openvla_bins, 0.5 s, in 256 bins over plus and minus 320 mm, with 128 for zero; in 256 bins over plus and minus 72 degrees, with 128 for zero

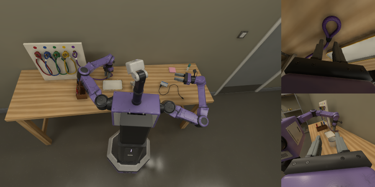R 301 -145 1339, -98 -20 8, 21 -79 58, 42. L -342 -181 1615, -26 71 66, 79 55 -28, 30. Base. Camera 1283, 11 -57 -82

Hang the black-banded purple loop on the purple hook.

128 128 128 128 128 128 114 128 129 130 128 128 128 80 128 128 128
